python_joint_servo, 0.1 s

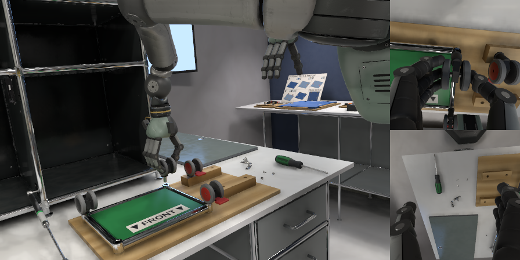R joints -39 146 63 115 -76 39 76, 455 -169 345, 0 0 -100, 0 100 0, 126, tips 0 -75 145, 23 74 147, 0 74 147, -23 74 147. L joints 105 21 -124 75 -65 20 -126, 633 188 108, 1 0 -100, 0 -100 0, 34, tips 0 27 144, 23 -24 147, 0 -25 147, -23 -25 146. Torso joints 828. Base. Camera -124 651 371, 78 -60 -19, -62 -78 -9
right.servo_j([-0.672, 2.554, 1.095, 2.008, -1.329, 0.683, 1.326])
right.gripper.move(0.126)
right.move_thumb(0.000, -0.075, 0.145)
right.move_index(0.023, 0.074, 0.147)
right.move_middle(0.000, 0.074, 0.147)
right.move_ring(-0.023, 0.074, 0.147)
left.servo_j([1.834, 0.369, -2.166, 1.307, -1.141, 0.350, -2.196])
left.gripper.move(0.034)
left.move_thumb(0.000, 0.027, 0.144)
left.move_index(0.023, -0.024, 0.147)
left.move_middle(0.000, -0.025, 0.147)
left.move_ring(-0.023, -0.025, 0.146)
torso.move(0.828)
base.move(0.000, 0.000, 0.000)

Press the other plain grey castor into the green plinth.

left.servo_j([1.819, 0.365, -2.169, 1.299, -1.132, 0.342, -2.196])
left.gripper.move(0.020)
left.move_thumb(0.000, -0.008, 0.127)
left.move_index(0.023, -0.004, 0.140)
left.move_middle(0.000, -0.004, 0.140)
left.move_ring(-0.023, -0.006, 0.141)
